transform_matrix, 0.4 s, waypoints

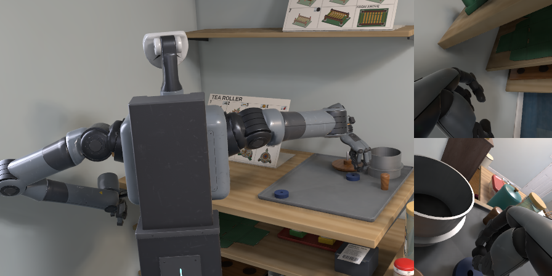R 461 -655 857, 0 0 -100, -83 -55 0, 11, tips 17 32 123, 25 61 124, 6 58 124, -13 42 57. L 401 258 722, 0 0 -100, -100 -9 0, 16, tips 18 -24 107, 26 -69 109, 6 -44 75, -13 -40 67. Base. Camera -1278 -102 1530, 96 1 -29, -1 -100 -7
right matrix: 0.554 -0.832 -0.005 0.461 -0.832 -0.554 -0.001 -0.655 -0.002 0.005 -1.000 0.857; gripper: 0.011; thumb: 0.017 0.032 0.123; index: 0.025 0.061 0.124; middle: 0.006 0.058 0.124; ring: -0.013 0.042 0.057
left matrix: 0.090 -0.996 -0.001 0.401 -0.996 -0.090 -0.002 0.258 0.002 0.001 -1.000 0.722; gripper: 0.016; thumb: 0.018 -0.024 0.107; index: 0.026 -0.069 0.109; middle: 0.006 -0.044 0.075; ring: -0.013 -0.040 0.067
base: 0.000 0.000 0.000

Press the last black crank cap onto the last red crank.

right matrix: 0.727 -0.687 0.000 0.464 -0.687 -0.727 0.005 -0.589 -0.003 -0.004 -1.000 0.881; gripper: 0.000; thumb: 0.019 0.049 0.117; index: 0.024 0.051 0.121; middle: 0.006 0.049 0.120; ring: -0.013 0.042 0.056
left matrix: 0.090 -0.996 0.000 0.401 -0.996 -0.090 -0.003 0.258 0.003 0.001 -1.000 0.723; index: 0.026 -0.068 0.109; middle: 0.006 -0.044 0.074
